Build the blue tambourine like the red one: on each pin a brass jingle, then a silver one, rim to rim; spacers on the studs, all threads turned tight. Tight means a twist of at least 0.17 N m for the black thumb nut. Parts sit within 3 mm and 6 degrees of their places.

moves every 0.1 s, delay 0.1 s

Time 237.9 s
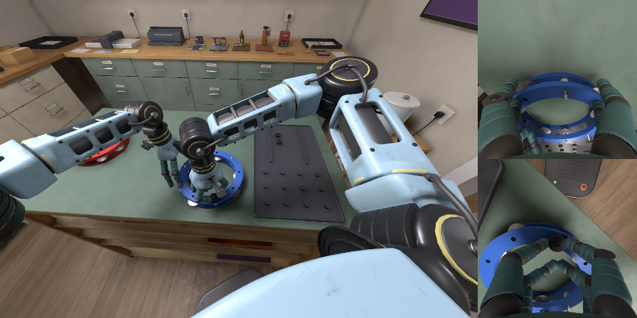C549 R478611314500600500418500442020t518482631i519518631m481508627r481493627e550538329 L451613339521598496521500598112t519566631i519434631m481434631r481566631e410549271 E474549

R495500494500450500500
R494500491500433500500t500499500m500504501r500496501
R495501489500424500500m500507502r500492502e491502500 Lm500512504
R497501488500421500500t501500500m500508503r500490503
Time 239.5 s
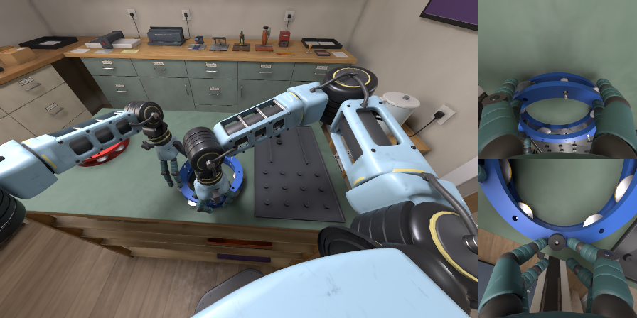C549 R483611306500600500583500556028t518478631i519522631m481522631r481478631e555543330 L451613339521598496521500598112t519566631i519434631m481434631r481566631e410549271 E474549

R506500511500419500500
R503500512501419500500
R501500513501419500500
R498500513500419500500
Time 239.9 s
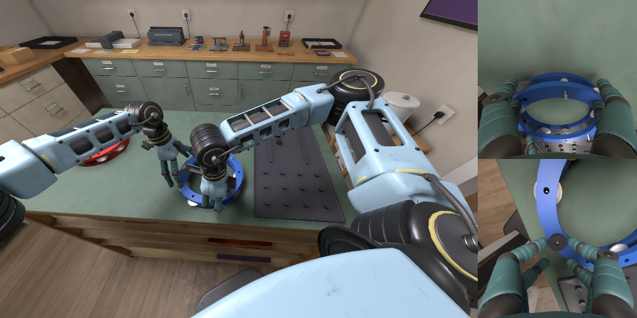C549 R485611309500600500522500598028t518478631i519522631m481522631r481478631e557544330 L451613339521598496521500598112t519566631i519434631m481434631r481566631e410549271 E474549

R496500513500419499500e497500500
R493500511500419499500
R491500509500419500500
R489500507500419500500 Lr500495501
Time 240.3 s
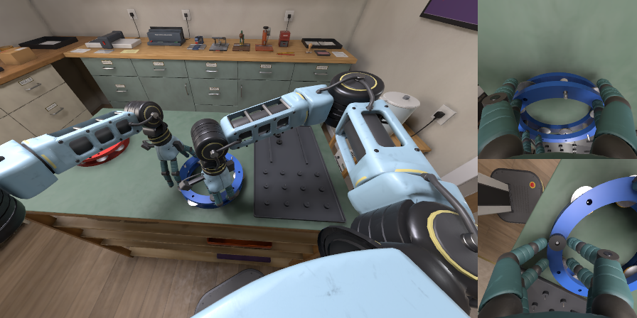C549 R484611313500600500440500580028t518478631i519522631m481522631r481478631e557545330 L451613339521598496521500598112t519566631i519434631m481434631r481566631e410549271 E474549

R488500505500423500500
R491501503500443500500
R494500501500466500500
Lr500495502
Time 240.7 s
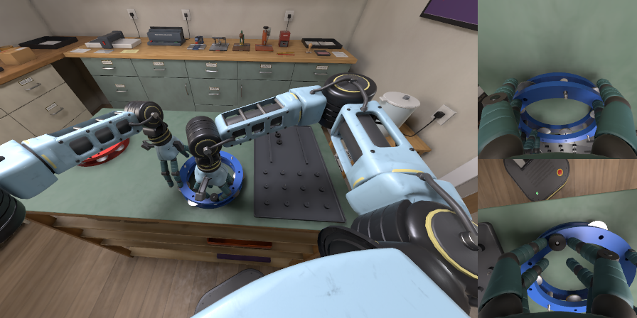C549 R481611314500600500400500506028t518478631i519522631m481522631r481478631e554546330 L451613339521598496521500598112t519566631i519434631m481434631r481566631e410549271 E474549

R499500500
hold
hold
R500501500500501500500t500504500i500496500m500495500r500505500 Lm500511503r500495503
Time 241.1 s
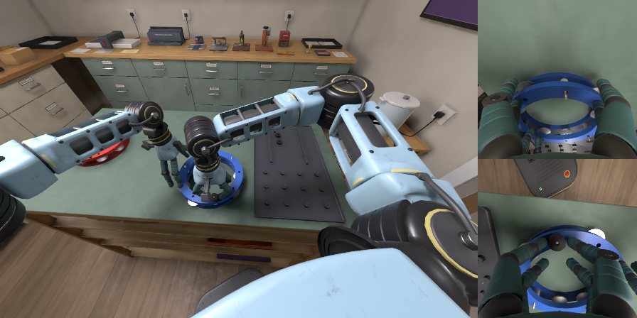C549 R480611314500600500400500498028t518478631i519522631m481522631r481478631e554546330 L451613339521598496521500598112t519566631i519434631m481434631r481566631e410549271 E474549

hold
R501500501500503500500t500504500i500496500m500495500r500505500
R501500501500508500500t500504500i500496500m500496500r500504500
R505500500500528500500t500504499i500494498m500494498r500506498e503495499
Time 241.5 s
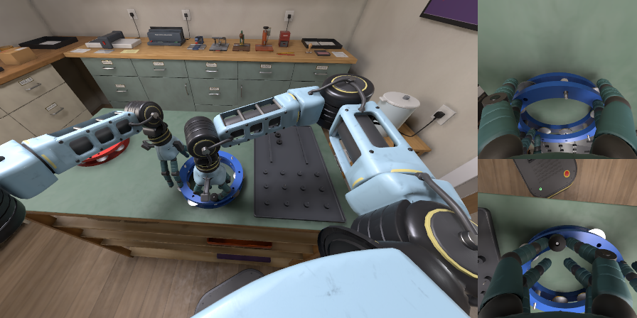C549 R480611315500600500400500499022t518481631i519519631m481517631r481483631e554546331 L451613339521598496521500598112t519566631i519434631m481435631r481566631e410549271 E474549

R508500498500550500500t500508497i500487495m500488495r500512495
R510500496500567500500t500512495i500481492m500483492r500517492
R510500494500576500500
R509500492500579500500t500512496i500480492m500490496r500510496 Lm500510504
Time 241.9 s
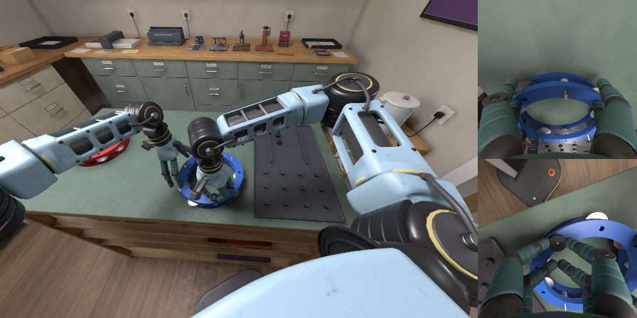C549 R483611314500600500418500557018t518484630i519518630m481506627r481494627e557545330 L451613339521598496521500598112t519566631i519434631m481434631r481566631e410549271 E474549

R507500490500581500500e504496499
R505500489500581500500
R503500488500581501500
R500500488500581501500 Lr500495501
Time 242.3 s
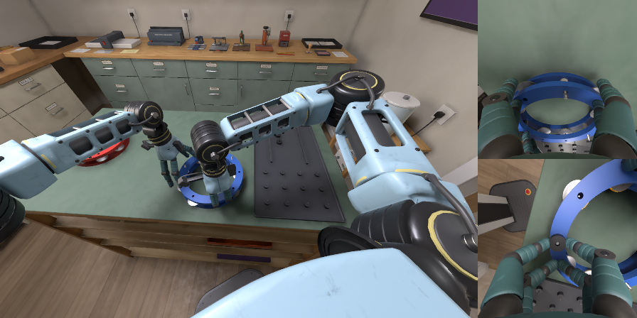C549 R485611310500600501490499600017t518484630i519517630m481506627r481494627e557544330 L451613339521598496521500598112t519566631i519434631m481434631r481566631e410549271 E474549

R497500488500581500500
R494500489499581500500e489495500
R492500490499582500500
R490500492500582501500
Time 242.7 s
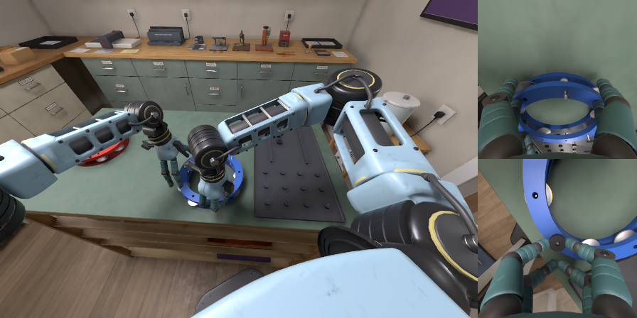C549 R484611307500600500561500579017t518483630i519517630m481506627r481494627e556543330 L451613339521598496521500598112t519566631i519434631m481434631r481566631e410549271 E474549

R489500494500582500500
R488500497500581500500 Lm500510503r500495502
R487500499500581500500
R488500502500581500500e487495499
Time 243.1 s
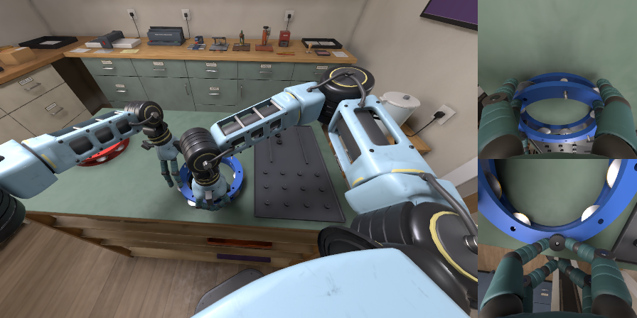C549 R480611305500600500600500492017t518483631i519517630m481506627r481494627e551542330 L451613339521598496521500598112t519566631i519434631m481434631r481566631e410549271 E474549

R488500505500581500500
R490500508500581500500
R491500509500581500500
R494500511500581500500 Lr500495503
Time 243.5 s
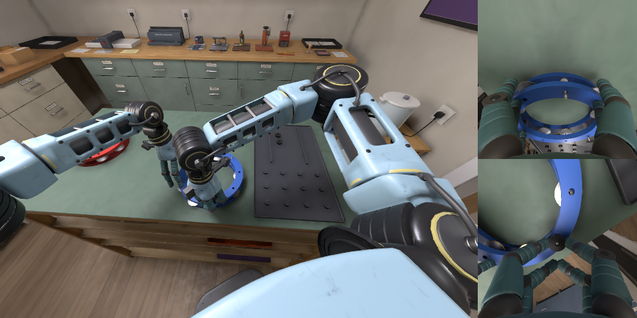C549 R477611307500600500567500426017t518483631i519517630m481506627r481494627e548541330 L451613339521598496521500598112t519566631i519434631m481434631r481566631e410549271 E474549

R496500512500581500500
R499500513500581500500e502494499
R502500513501582500500
R505500512501582500500
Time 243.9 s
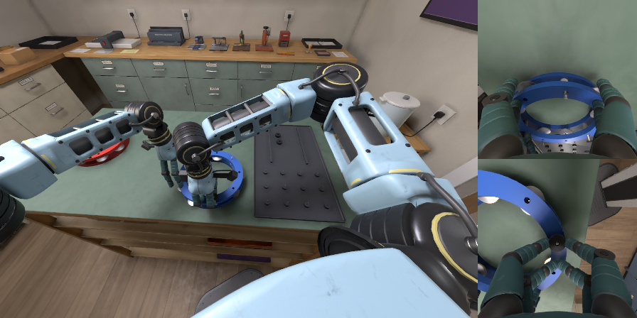C549 R476611311500600500476500403017t518483631i519517630m481506627r481494627e548540330 L451613339521598496521500598112t519566631i519434631m481434631r481566632e410549271 E474549

R506500511500578500500
R505500507500557500500
R503500504500533500500
hold
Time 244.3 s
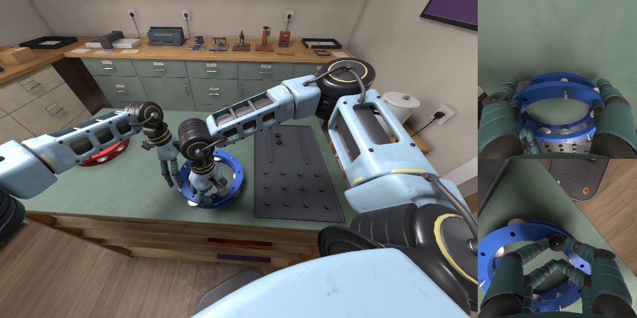C549 R477611313500600500422500438017t518483631i519517630m481506627r481494627e550539330 L451613339521598496521500598112t519566631i519434631m481434631r481566632e410549271 E474549

Lr500495501
hold
hold
Rt501509497i499486495m500494497r500506497
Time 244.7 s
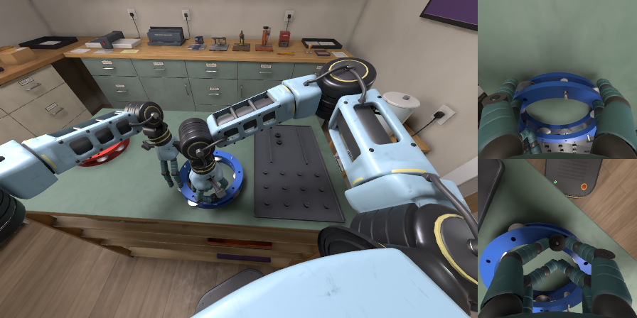C549 R478611314500600500418500443017t518483631i519517630m481506627r481494627e550539330 L451613339521598496521500598112t519566631i519434631m481434631r481566631e410549271 E474549

R500500500500499500500t500503499i500495499m500498499r500502499
R499499500500497500500t500499500i500501500m500501500r500499500
R499500499500492500500t500497500i500503500m500503500r500497500
R497500497500473500500t500495500i500504500m500504500r500495500
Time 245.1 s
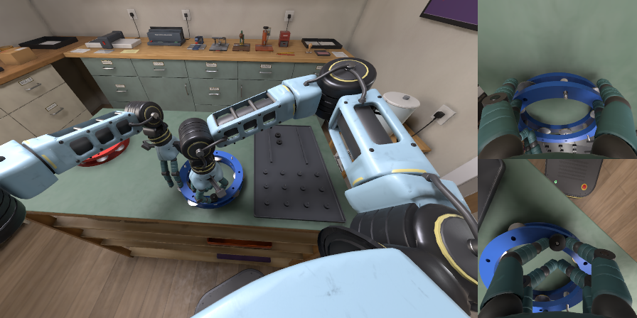C549 R478611314500600501419500442020t518482631i519519631m481507628r481493628e550539330 L451613339521598496521500598112t519566631i519434631m481434631r481566631e410549271 E474549

R495500494500450500500m500504500r500496500
R494500491500433500500t500499500m500507501r500493501e493502500
R495500489500424500500m500509502r500491502e493502500
R497500488500421500500t500501500m500509503r500491503e494502500
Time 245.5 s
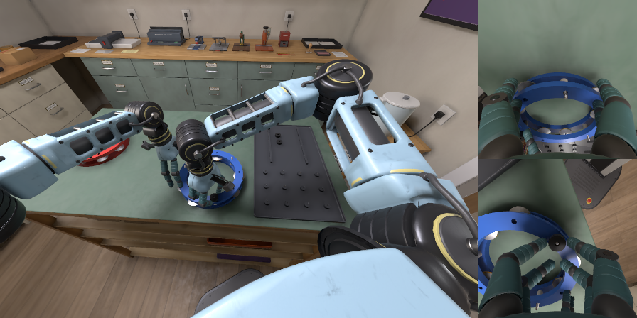C549 R476611311500600501466500406027t518478631i519522631m481514628r481486628e548540330 L451613339521598496521500598112t519566631i519434631m481434631r481566631e410549271 E474549

R500500488500419500500t500499500m500507502r500493502 Lr500495503
R503501488500419499500
R505501489500419499500m500503501r500497501 Lm500509504
R508501491500419499500
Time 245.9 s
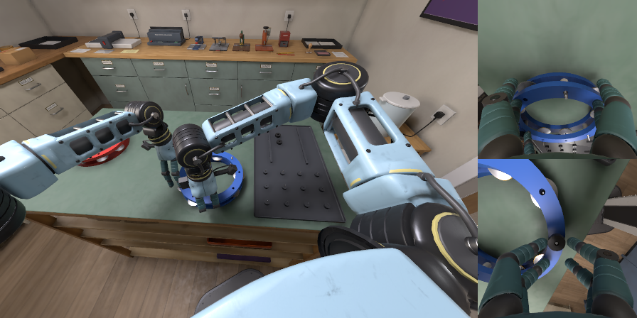C549 R476611308500600500541501409028t518478631i519522631m481520630r481480630e548541330 L451613339521598496521500598112t519566631i519434631m481434631r481566631e410549271 E474549

R510500492500419500500e509504501
R511500495500419500500e509501500
R512500497500419500500 Lr500495501
R512500500500419500500
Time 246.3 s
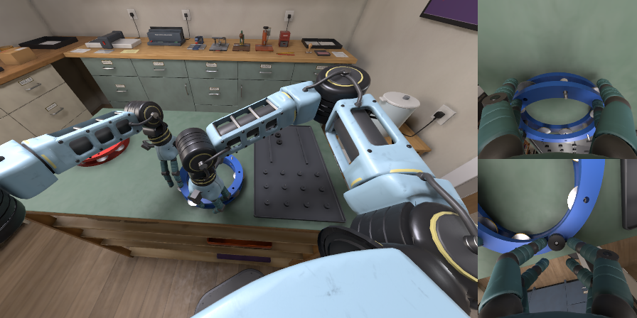C549 R480611305500600501598500483028t518477631i519522631m481522631r481479631e550542330 L451613339521598496521500598112t519566631i519434631m481434632r481566632e410549271 E474549

R512500503500419500500 Lm500509503
R512500505500419499500
R511501507500419499500e514502500
R508501509500419499500e512501500
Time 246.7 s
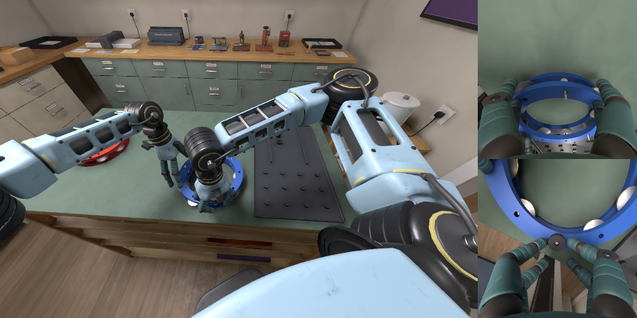C549 R483611306500600500583500556028t518477631i519522631m481522631r481478631e554543330 L451613339521598496521500598112t519566631i519434631m481434632r481566631e410549271 E474549

R506500511500419500500e510501499 Lm500509502
R503500512500419500500e509504500
R501500513500419500500e507504500
R498500513500419499500e501502500
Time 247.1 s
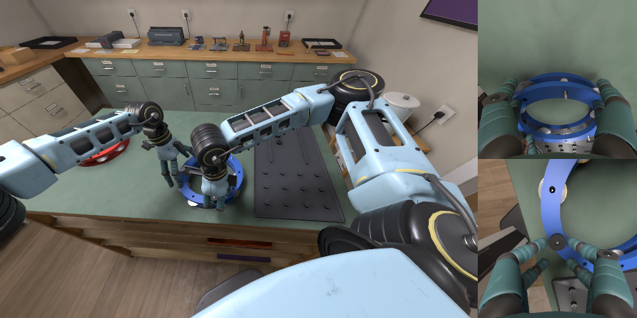C549 R485611309500600500511500599028t518477631i519522631m481522631r481478631e557544330 L451613339521598496521500598112t519566631i519434631m481434631r481566631e410549271 E474549

R495500513500418499500
R493500511500418500500
R491500509500419500500
R489500507500419500500 Lm500509504
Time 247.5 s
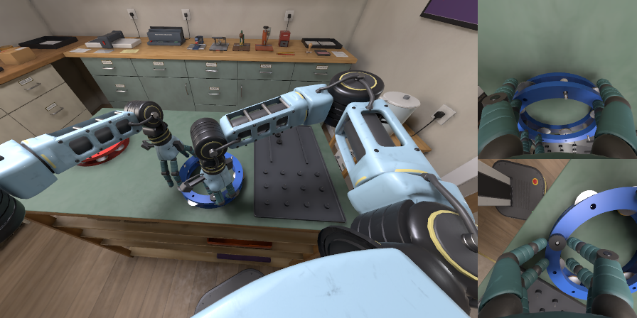C549 R484611313500600500431500572028t518477631i519522631m481522631r481478631e557544330 L451613339521598496521500598112t519566631i519434631m481434630r481566631e410549271 E474549

R488501505500423500500e489501501
R491501503500443500500
R494500501500466500500 Lm500510504
Lr500495503
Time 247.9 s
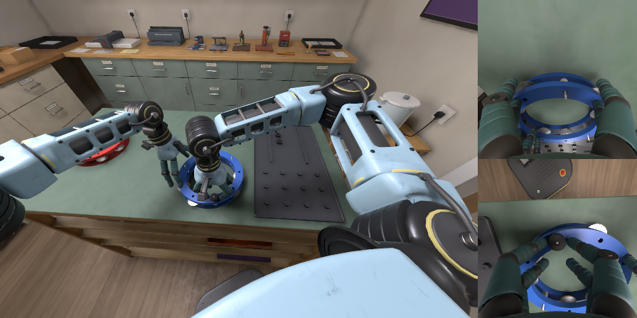C549 R481611315500600500400500505028t518477631i519522631m481522631r481478631e555545330 L451613339521598496521500598112t519566631i519434631m481434631r481566631e410549271 E474549

R499500500
hold
Lr500495502
Rt500505500i500495500m500495500r500505500
R500500500500501500500t500510500 Lm500509503
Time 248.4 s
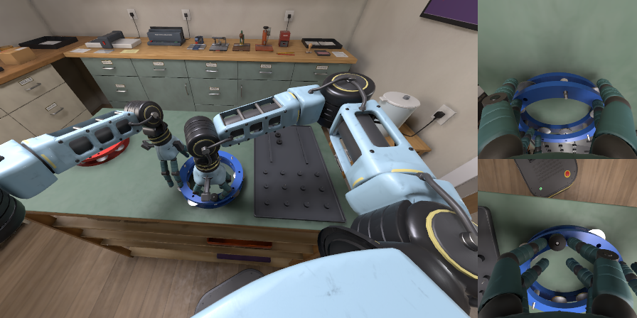C549 R480611315500600500400500497028t518478631i519522631m481522631r481479631e554545330 L451613339521598496521500598112t519566631i519434631m481434631r481566632e410549271 E474549

R500500500500502500500m500495500
Rt500499500i500501500m500495500r500505500
R500500501500503500500m500495500r500505500
R500500501500505500500t500506498i500492498m500494498r500506498 Lr500495501
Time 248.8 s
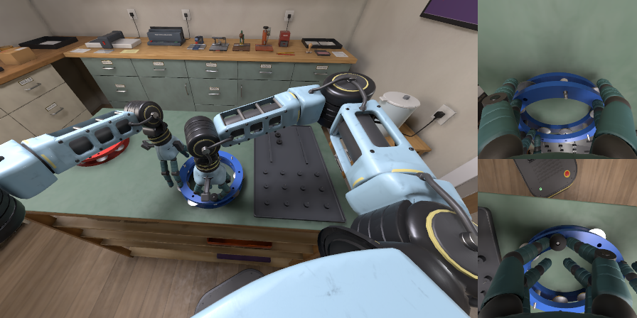C549 R480611314500600500400500499021t518482632i519520631m481516631r481483631e554545330 L451613339521598496521500598112t519566631i519434631m481434631r481566632e410549271 E474549

R501500500500507500500t500516495i500480493m500484493r500516493
R502500500500510500500t500523491i500470486m500475486r500525486
R502500500500514500500t500523490i500468484m500476486r500524486
R503500500500521500500i500468483
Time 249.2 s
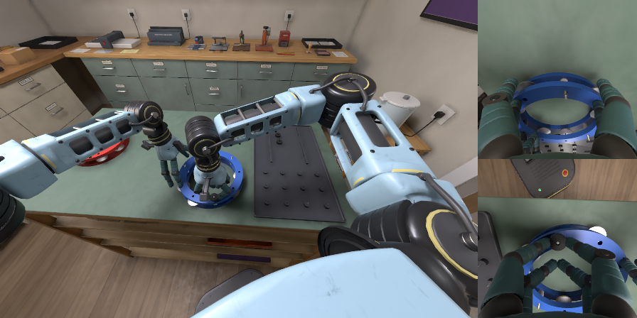C549 R481611315500600500400500507017t518484631i519518631m481505627r481495627e555545330 L451613339521598496521500598112t519566631i519434631m481434631r481566631e410549271 E474549

R504500499500529500500
R505500498500535500500 Lm500509503
R505500498500538500500
R505500498500539500500
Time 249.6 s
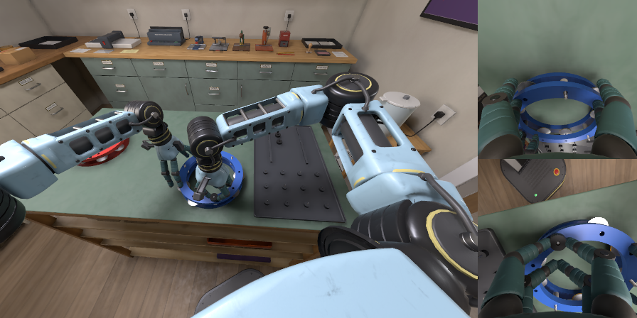C549 R482611314500600500405500531017t518485631i519518631m481505627r481495627e556545330 L451613339521598496521500598112t519566631i519434631m481434631r481566631e410549271 E474549

R505500497500539500500
R504500496500539500500e505497500 Lr500495503
R504500496500539500500e502495499
R503500496500539500500
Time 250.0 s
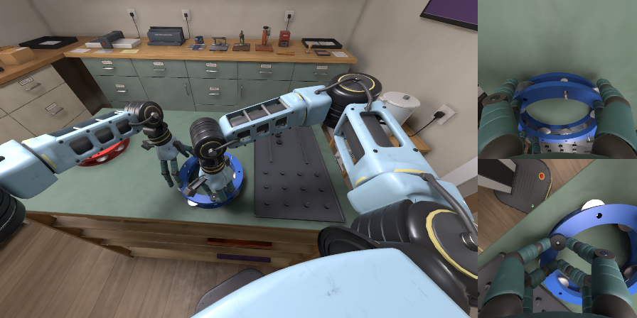C549 R484611313500600500426500567017t518485631i519518631m481505627r481495627e557545330 L451613339521598496521500598112t519566631i519434631m481434631r481566631e410549271 E474549

R503500495500539500500 Lm500509502
R503500495500539500500 Lr500495502
R502500495500539500500
R502500495500539500500 Lm500509503
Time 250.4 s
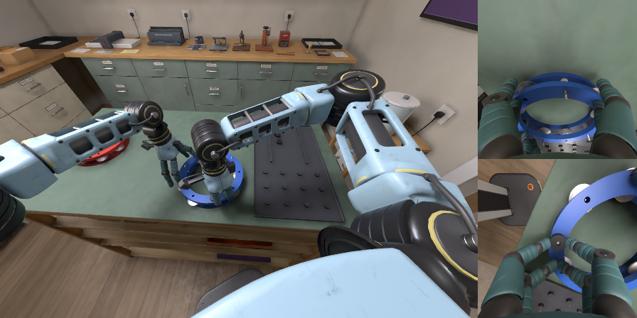C549 R485611311500600501465499594017t518485631i519518631m481505627r481495627e558544330 L451613339521598496521499598112t519566631i519434631m481434631r481566631e410549271 E474549

R501500495500539500500
R500500494500539500500
R500500494500538501500
R499500494500539501500 Lm500509504r500494501
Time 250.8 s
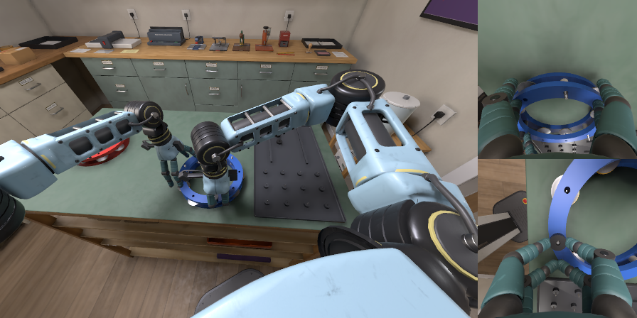C549 R485611310500600501506499600017t518485631i519518631m481505627r481495627e557544330 L451613339521598496520499598112t519566631i519434631m481434630r481566631e410549271 E474549

R499500495500539501500e498497500
R498500495499539500500e496495500 Lm500509504
R498500495499539500500 L500510499
R497500495500539500500
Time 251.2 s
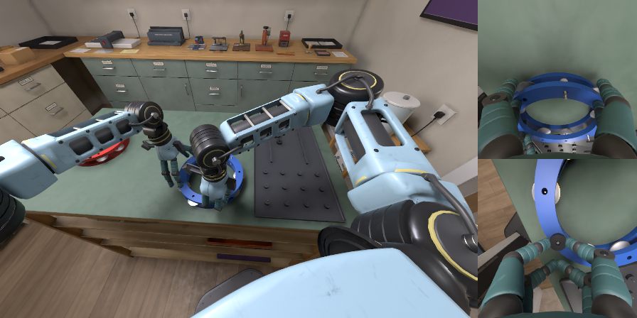C549 R485611308500600500546500589017t518485631i519518631m481505627r481495627e556543330 L451613339521598496520500598112t519566631i519434631m481434631r481566630e410549271 E474549

R496500495500539500500
R496500496500539500500
R496500496500539500500 Lr500494503
R495500497500539500500
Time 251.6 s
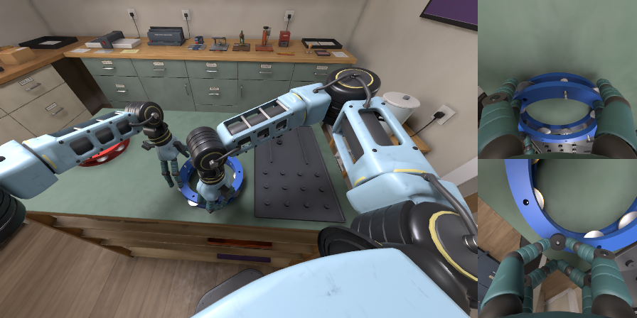C549 R483611306500600501578500562017t518485631i519518631m481505627r481495627e554543330 L451613339521598496520500598112t519566631i519434631m481434631r481566630e410549271 E474549

R495500497500539500500
R495500498500539500500
R495500498500539500500e494496500
R495500499499539500500
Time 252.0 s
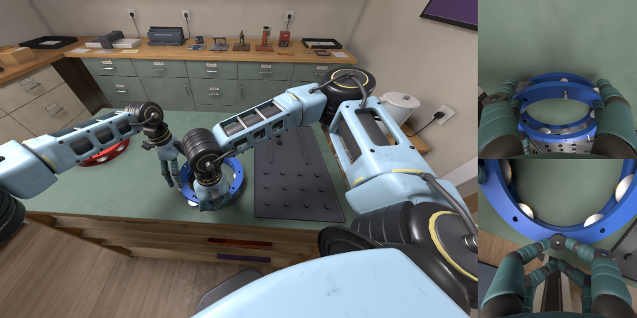C549 R482611305500600501595500530017t518484631i519518631m481505627r481495627e553543330 L451613339521598496520500598112t519566631i519434631m481434631r481566631e410549271 E474549

R494500499499539500500
R494500500500539500500
R494500500500539500500
R495500501500539500500
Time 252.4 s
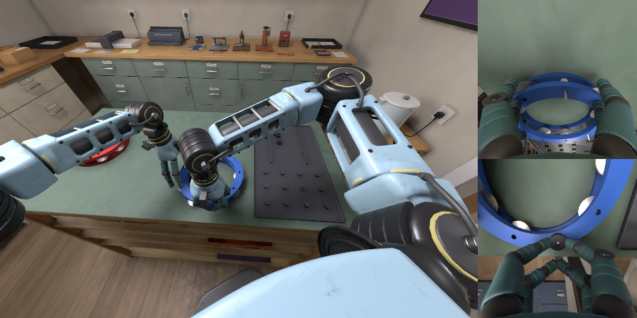C549 R480611305500600500599500489017t518484631i519517631m481505627r481495627e551542330 L451613339521598496521500598112t519566631i519434631m481434631r481566631e410549271 E474549

R495499502500539500500
R495499502500539500500
R495500502500538500500
R497500502500532500500e496496499
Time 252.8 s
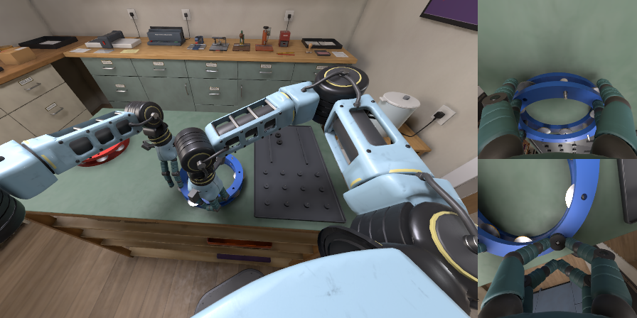C549 R478611306500600500586500449017t518484631i519517631m481505627r481495627e549542330 L451613339521598496521500598112t519566631i519434631m481434631r481566631e410549271 E474549

R498500502500524500500
R499499501500518500500
R501500499500494500500
Lm500510503
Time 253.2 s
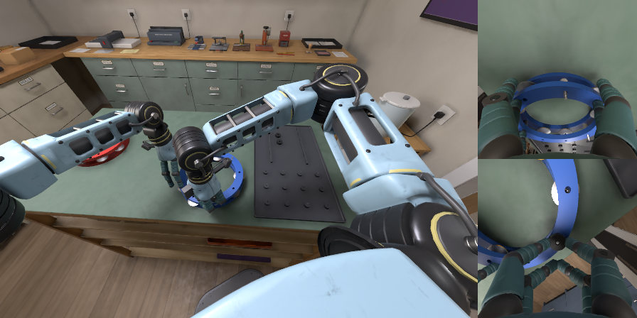C549 R477611307500600500566500425016t517484631i519517631m481505627r481495627e548541330 L451613339521598496521500598112t519566631i519434631m481434631r481566631e410549271 E474549

hold
hold
Lr500494503
hold
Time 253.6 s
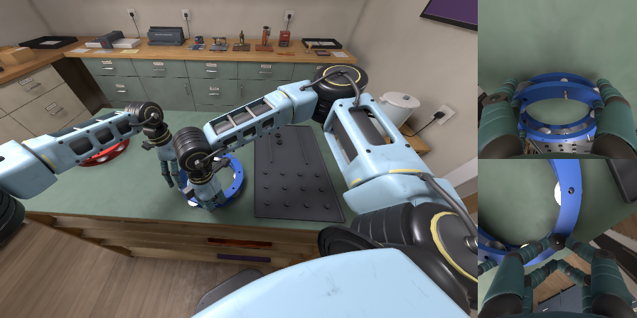C549 R477611306500600500574500433017t518484631i519517631m481505627r481495627e548541330 L451613339521598496521500598112t519566631i519434631m481434631r481566631e410549271 E474549

R500499499500501500500 Lm500510504
R500499500500506500500
R499499501500515500500
R498499502500523500500i499469483
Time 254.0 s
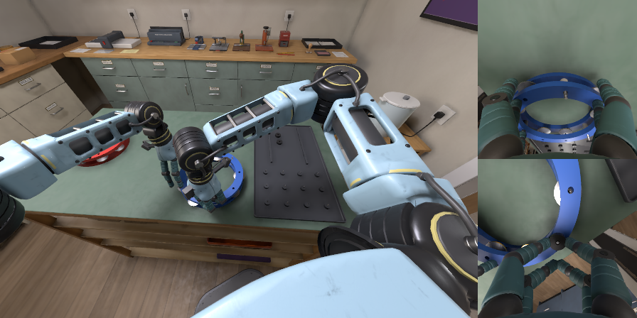C549 R477611306500600501570501429016t518484631i519517631m481505627r481495627e548541330 L451613339521598496521499598112t519566631i519434631m481434631r481566632e410549271 E474549

R498499503499528500500t501522489i499469483
R498499502499526500500i499469483
Ri499469483
R500499500500509500500i499469483 Lr500494501
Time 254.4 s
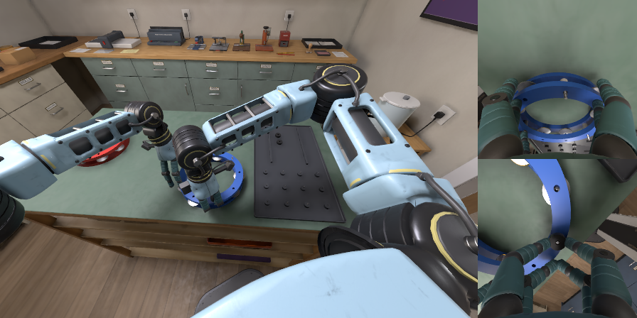C549 R476611307500600500551500414016t518484631i519517631m481505627r481495627e548541330 L451613339521598496521499598112t519566631i519434631m481434631r481566632e410549271 E474549

Ri499469483
Ri499469483
Ri498469483
Ri498469483 Lr500495502
R500499499500501500500i498469483
R500499499500502500500i498469483 Lm500511503
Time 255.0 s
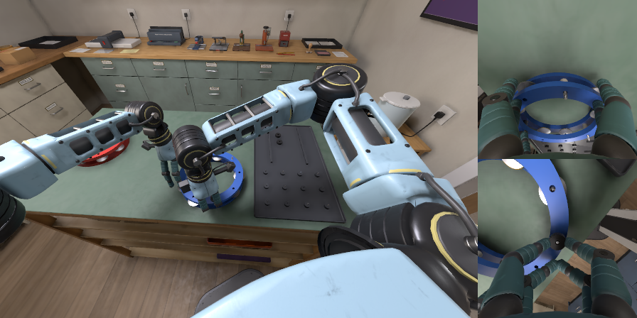C549 R476611307499600500547500412016t518484631i519517631m481505627r481495627e548541330 L451613339521598496521500598112t519566631i519434631m481434631r481566631e410549271 E474549

R500499500500510500500i498469483
R499499502500522500500i498469483
R499499504500533499500i498469483 Lr500494503
R499499506500540499500i498469483
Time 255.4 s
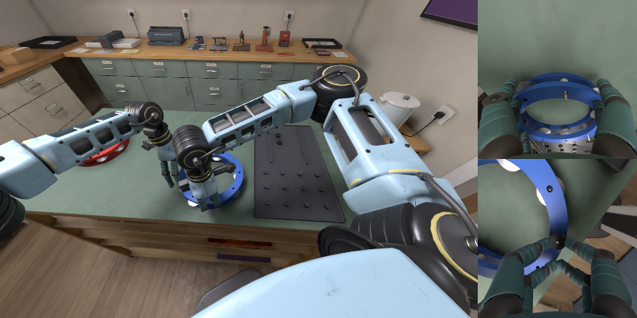C549 R476611308499600501535501406016t518484631i519517631m481505627r481495627e548541330 L451613338521598496521500598112t519566631i519434631m481434631r481566631e410549271 E474549

R499499505499536500500i498469483
R500499503500525500500i498469483
Ri498469483
Ri498469483
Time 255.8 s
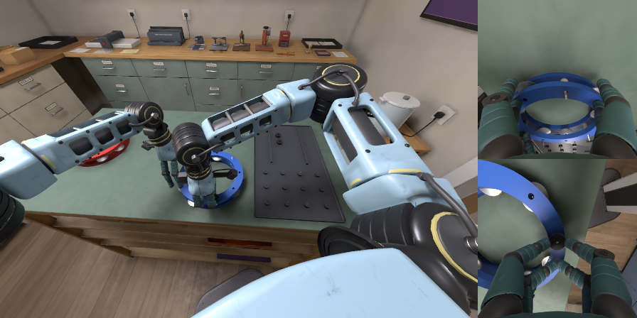C549 R476611310500600500503500400017t518484631i519517631m481505627r481495627e548541330 L451613339521598496521500598112t519566631i519434631m481434631r481566631e410549271 E474549

Ri498469483 Lm500511504
Ri498469483
Ri498469483
Ri498469483
R500499500499502500500i498469483
R500499500499507500500i498469483
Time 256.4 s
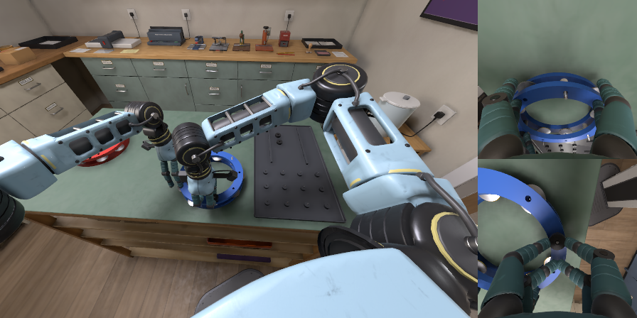C549 R476611310500600501499501400017t518484631i519517631m481505627r481495627e548541330 L451613339521598496521500598112t519566631i519434631m481434631r481566631e410549271 E474549

R501499502499515500500i498469483
R501500502500517500500i498469483 Lm500511504
R501500501500513500500i498469483
Ri498469483
